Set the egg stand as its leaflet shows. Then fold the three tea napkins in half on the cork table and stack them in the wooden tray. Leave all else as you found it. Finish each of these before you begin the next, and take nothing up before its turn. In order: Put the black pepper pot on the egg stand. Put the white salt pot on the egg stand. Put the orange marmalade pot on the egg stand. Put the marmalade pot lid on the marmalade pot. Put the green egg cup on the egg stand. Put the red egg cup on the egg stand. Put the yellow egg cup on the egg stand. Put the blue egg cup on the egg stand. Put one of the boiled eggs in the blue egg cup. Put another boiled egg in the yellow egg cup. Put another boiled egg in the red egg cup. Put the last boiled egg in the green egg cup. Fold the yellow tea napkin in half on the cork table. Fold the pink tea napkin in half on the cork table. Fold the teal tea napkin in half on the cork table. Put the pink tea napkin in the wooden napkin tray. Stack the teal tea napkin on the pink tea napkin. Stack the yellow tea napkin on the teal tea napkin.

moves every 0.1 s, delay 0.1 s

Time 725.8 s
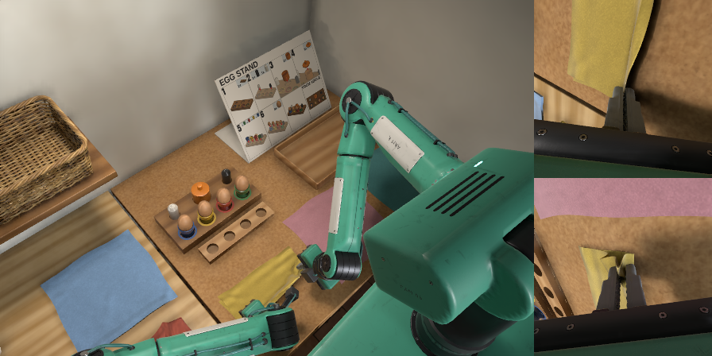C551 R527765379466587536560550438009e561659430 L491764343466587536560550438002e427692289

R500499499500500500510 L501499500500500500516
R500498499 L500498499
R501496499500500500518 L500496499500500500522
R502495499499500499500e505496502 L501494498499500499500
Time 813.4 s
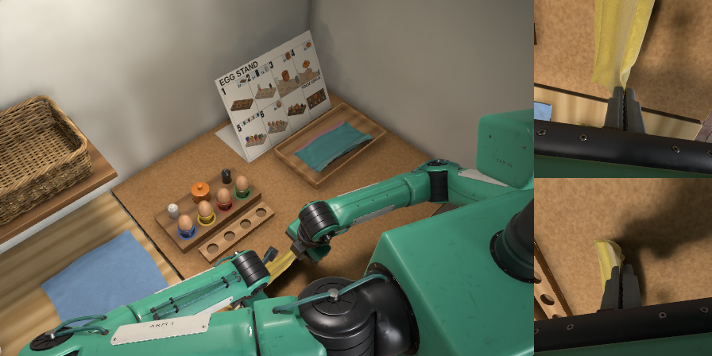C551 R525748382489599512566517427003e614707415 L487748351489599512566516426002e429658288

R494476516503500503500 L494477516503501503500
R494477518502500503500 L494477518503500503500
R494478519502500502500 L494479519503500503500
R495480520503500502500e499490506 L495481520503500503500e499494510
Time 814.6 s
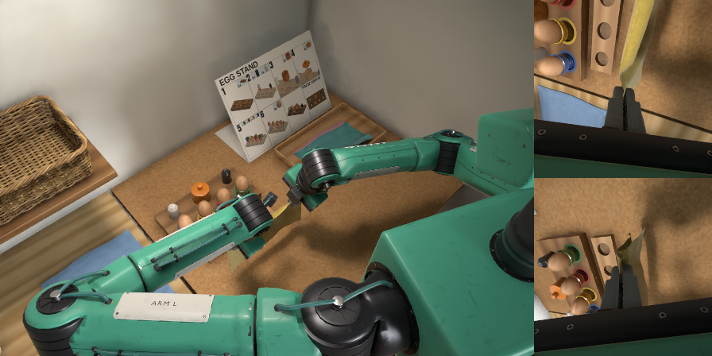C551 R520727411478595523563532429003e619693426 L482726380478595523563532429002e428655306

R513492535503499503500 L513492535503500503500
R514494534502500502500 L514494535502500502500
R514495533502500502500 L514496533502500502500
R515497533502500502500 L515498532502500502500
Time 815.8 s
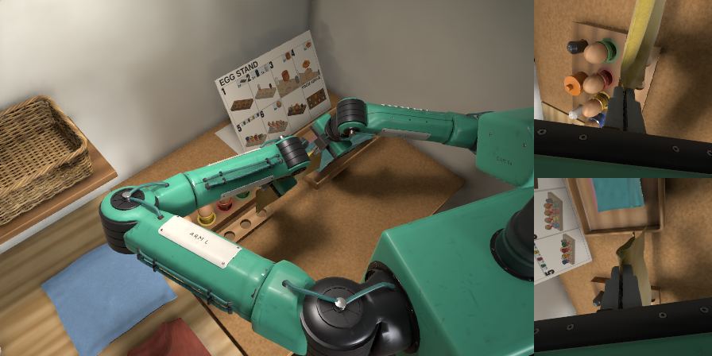C551 R538723454471591530561542433003e647686434 L501722423471591530561542432002e443657352

R517498531501500501500 L517498531501500501500
R516499531 L516499531
R514499531501500501500 L514499531501501501500
R512498532 L512499531
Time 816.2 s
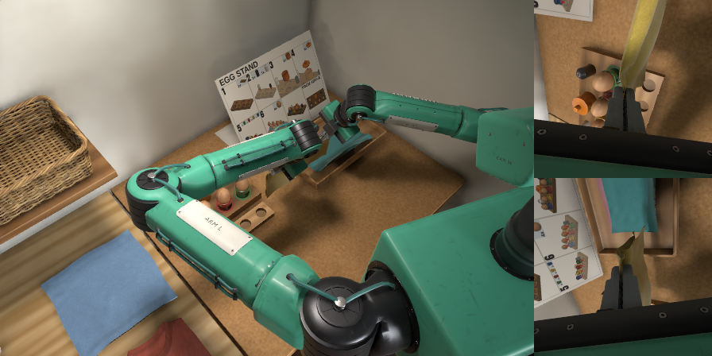C551 R545723468470590531561543433003e653684434 L507722437470590530561543433002e451658363

R511498531501500501500 L511499531502500501500e521500521
R510499531 L511500531e522499521
R510500530 L510499530
R509500530 L509499530
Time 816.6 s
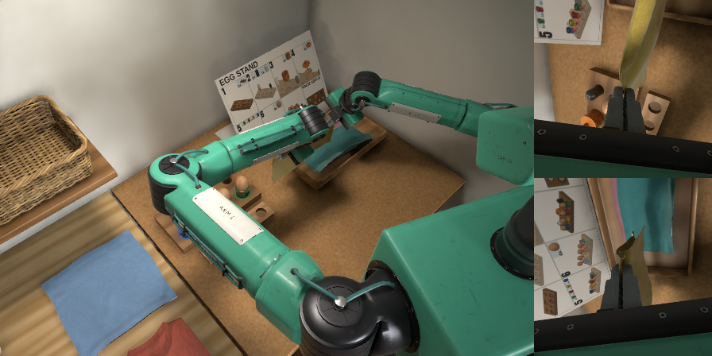C551 R550723482469590531560544434003e655681435 L512722450469590532560544433002e460658372

R509499530501501500500 L509499530
R508499529 L509500529
R509499527501500501500 L509500527
R509499526 L509500526
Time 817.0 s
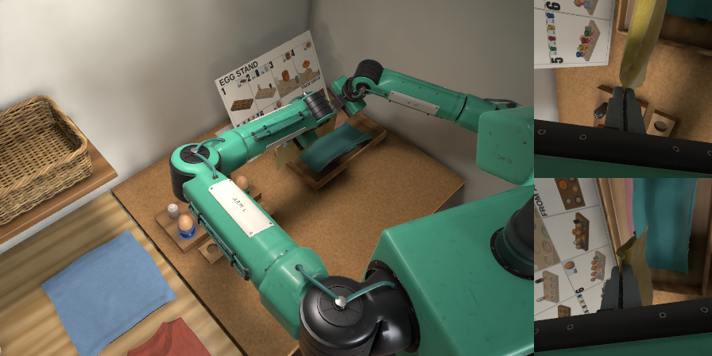C551 R553723495469590532560544433003e654680436 L515722463469590532560544433002e469659379

R510499525 L509500525501500501500
R509499524 L509500524
R509500522 L509500522
R509500521 L509500521
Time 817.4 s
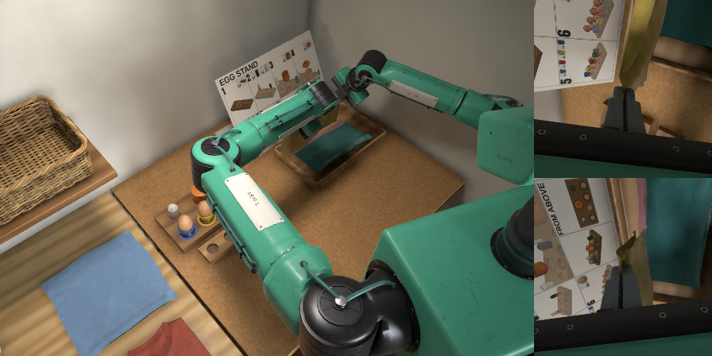C551 R557723506468589532560545434003e652678436 L519723475468589532560545433002e478660386

R509501520 L509500520e524501511
R508501519 L509501519e525501511
R508501518 L508500518e525500511
R507501516 L507501517e524502509
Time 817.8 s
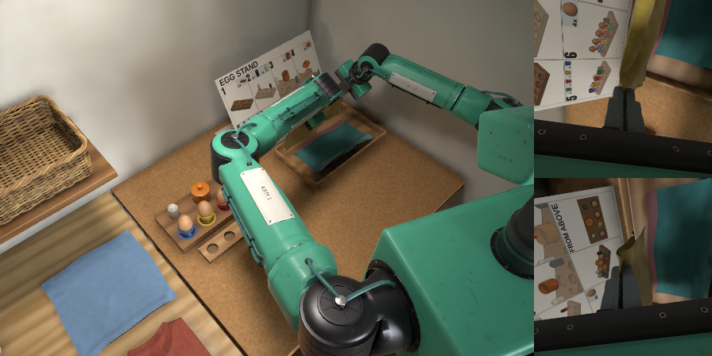C551 R561724515468589532560545434003e649676437 L523723484468589532560545433002e487660390

R507501515 L507501515e524505508
R507500514 L507501513
R506500512 L506501512
R505501510 L505500511
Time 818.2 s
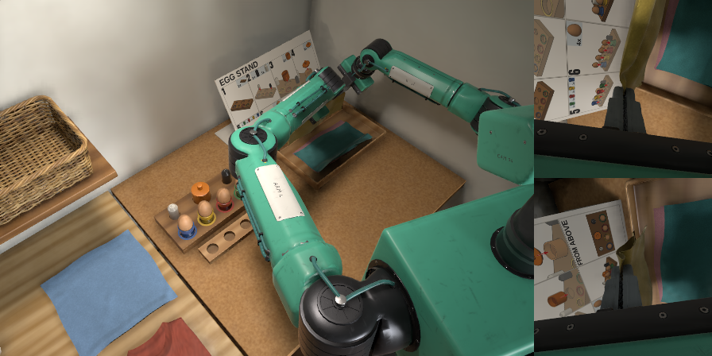C551 R564725523468589532560545434003e646675437 L526724491468589532560545433002e496661394

R505500509 L505500509
R504499508 L504500507
R502499504 L502500503
L501499500
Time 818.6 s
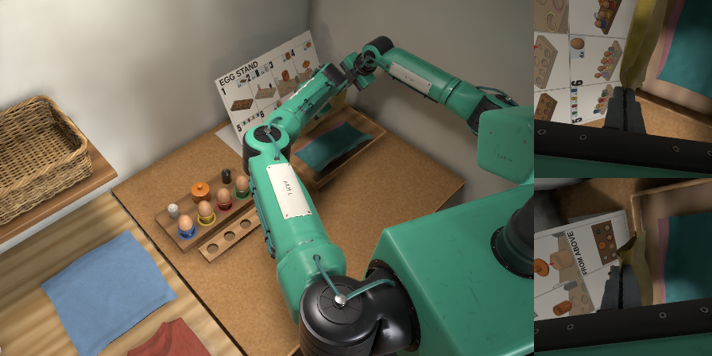C551 R566726527468589532560545434003e644674438 L528725496468589532560545433002e503662395

hold
hold
hold
hold
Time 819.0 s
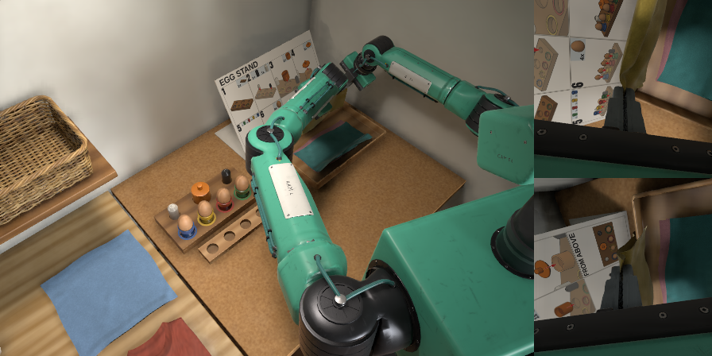C551 R566726528468589532560545434003e643674438 L528725496468589532559545434002e504662396

R500498497 L499499498
R499498496 L498499497
R499498497
hold
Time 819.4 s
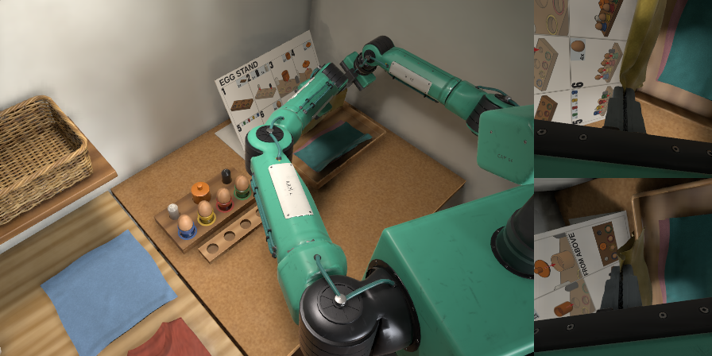C551 R566726527468589532560545434003e644674438 L528725496468589532559545434002e503662396

hold
hold
hold
hold
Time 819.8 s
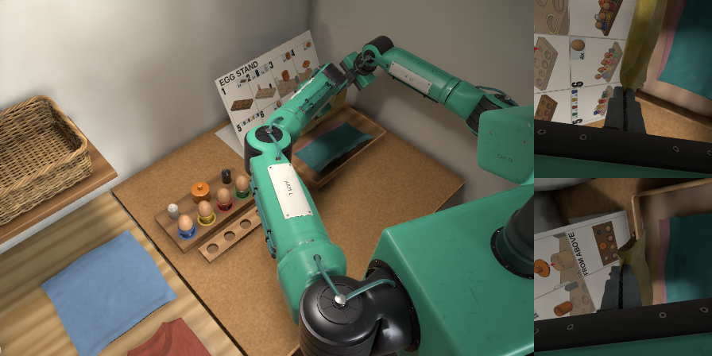C551 R566726527468589532560545434003e643674438 L528725496468589532560545434002e503662396

L499498498
hold
Re490508498
Re487515496
Re486517495
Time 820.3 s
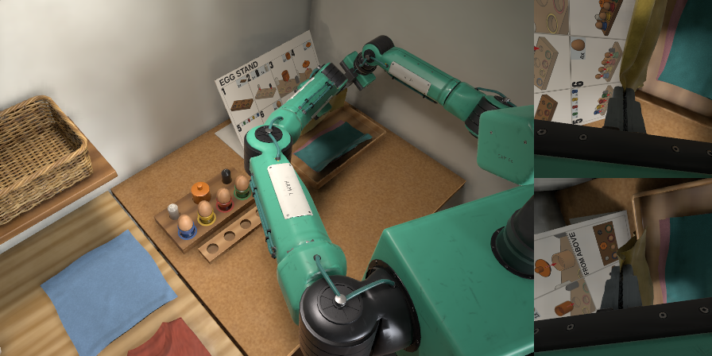C551 R566726527468589532560545434003e643675437 L528725496468589532560545434002e503662395

Re485515495
Re484513495
R499498498e483512494
Re486508496
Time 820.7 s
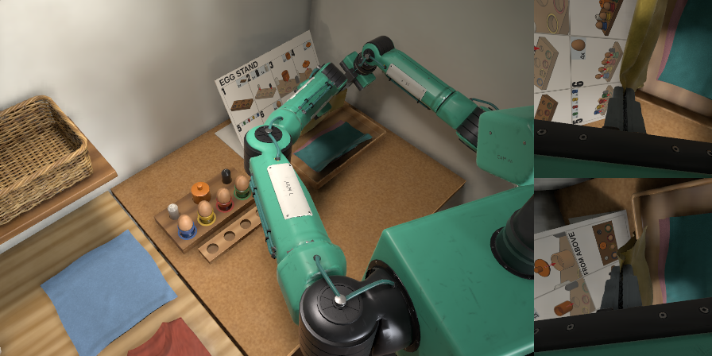C551 R566726527468589532560545434003e639682435 L528725496468589532560545434002e503662395

R500499498
hold
hold
hold
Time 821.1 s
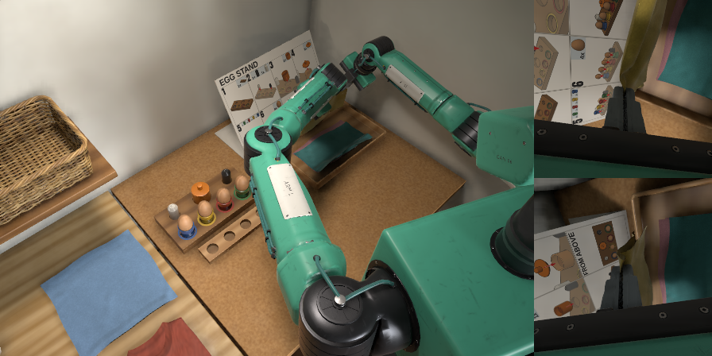C551 R566726527468589532560545434003e637685433 L528725496468589532560545434002e503662395

hold
R500501498 L500502498
R500505498 L500506498
R501510497 L501510497
R501512497 L501512496
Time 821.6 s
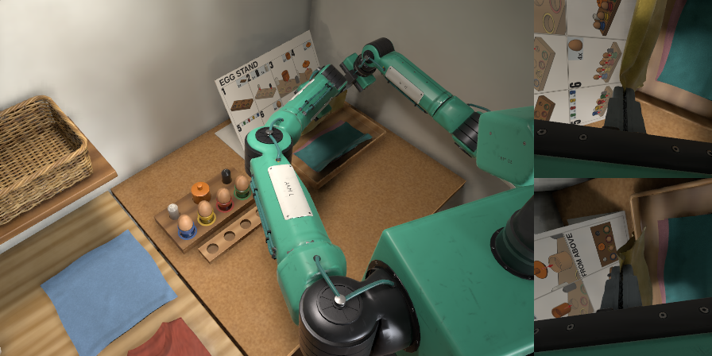C551 R566728527468589532560545434003e638686433 L528727496468589532560545434002e503663395

R502513496 L502514495
R504513494 L503513494
R507513490 L507513490
R510511487 L510512487
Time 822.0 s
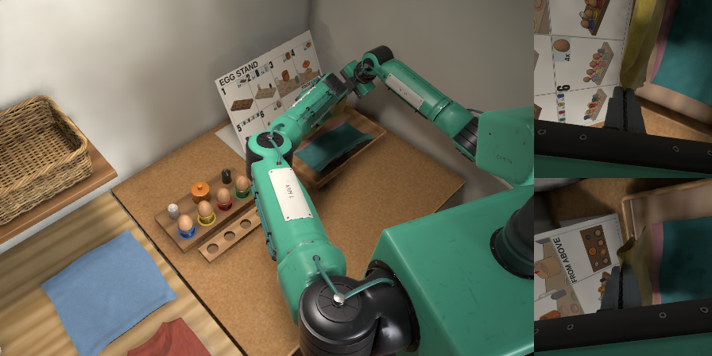C551 R567734525468589532560545434003e639689432 L529733494468589532560545434002e504666395

R512510485 L511511485500500499500e500506499
R513511485500500499500e512514493 L511511485e501504499
R512513485 L512512485
R511513485 L512513485499500500500
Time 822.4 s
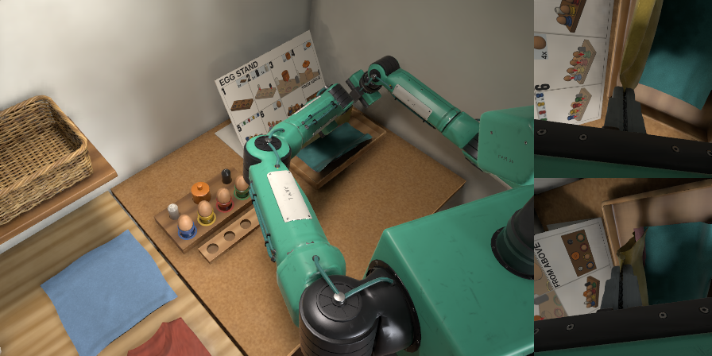C551 R572739520469589532560545434003e646695429 L534738489469589532560545434002e502668394

R511513485499500500500 L511512485
R512513486 L512512485499500499500
R511512486 L511512486
R510512487500500499500 L510513487
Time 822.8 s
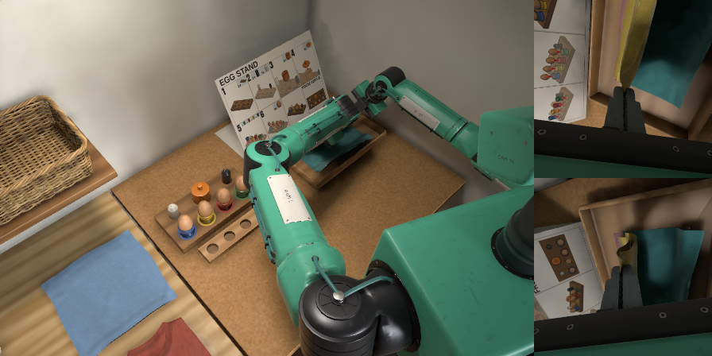C551 R577745515469590532560544433003e653700426 L539744483469590531560544433002e502671393

R509512488 L509513488
R508512489 L508512489
R508512489499500500500 L508511489
R507511490 L507511490499501499500
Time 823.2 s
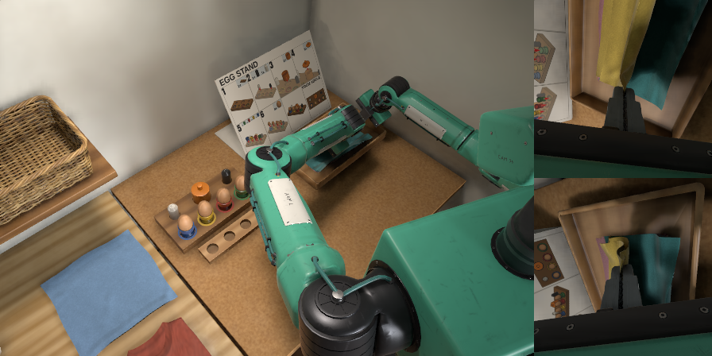C551 R581751510470590532560544433003e659704423 L543750479469590531560543433002e503675393

R506510491 L506510491
R506510492500500499500 L505509492
R505508493 L505509492
R504508493 L505509493
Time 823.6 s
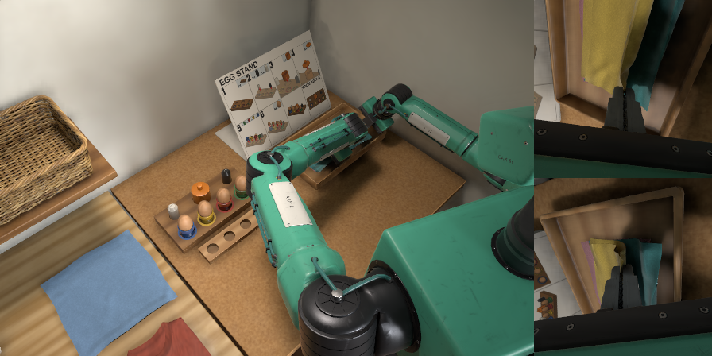C551 R584756507470590531561543433003e662706420 L546755476470591530560542432002e503677392

R504507493e499506496 L504507493
R504506495 L503506494
R502505496 L502504495
R502504496 L501504496
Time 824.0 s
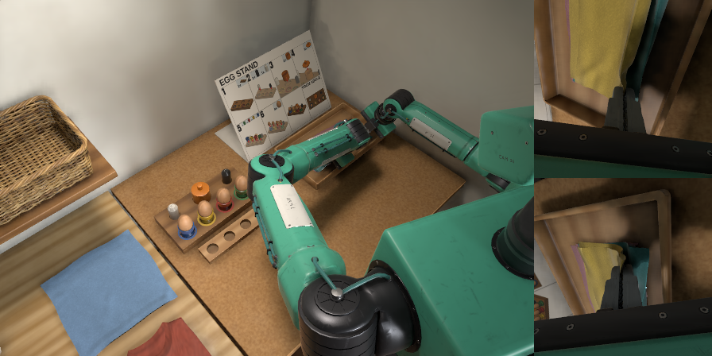C551 R586759505470590531561543433003e664708418 L548758474470591530560542432002e504680391

L501502497
R501500497 L500501498
L500500498
hold
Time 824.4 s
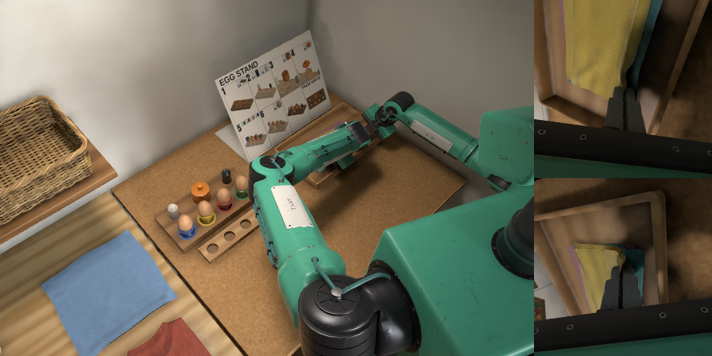C551 R587760504470590531561543433003e665709417 L549759473470591530560542432002e505681391

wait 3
R500499498 L500498498
R501499498501500501514 L501498498501500501514
R501498498 L501498498e503497502
R501496497500500500518 L501497497501500500514
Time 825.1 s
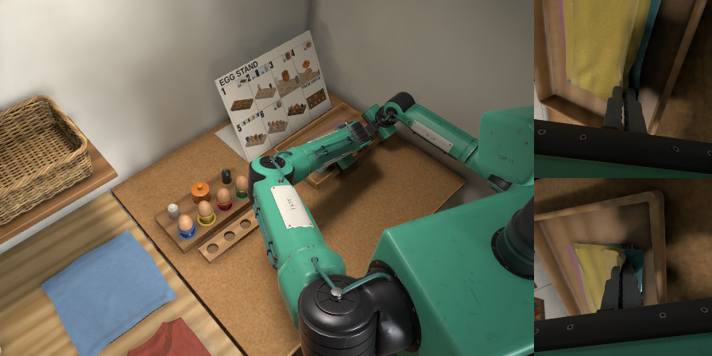C551 R587760504470590531560543433010e665709417 L549759473470590531560543432014e505681391

R501495497500500500500 L500495497
R501494497500500500506 L500494497500499500506
R501492497499500499500 L501492497498500499500
R501489497497500497506 L502489497497500497506
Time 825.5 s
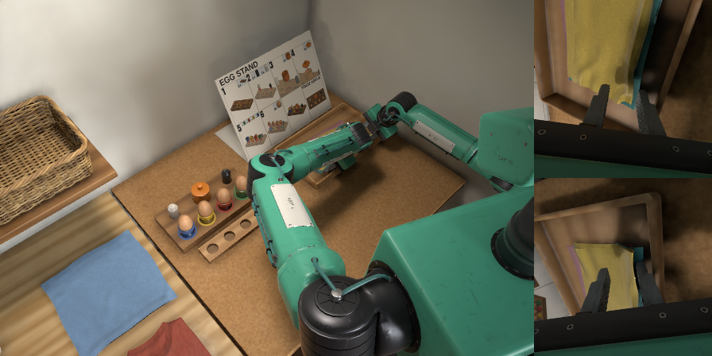C551 R588759503470590531560544433034e667709417 L549758472470590531560543433034e504679392

R501485497496500496500 L501485497496500496500
R501482496495500496505 L502483497496500496505
R502482495496500496500 L502483496496500496500
R503485496497500496500 L502485495496500496500
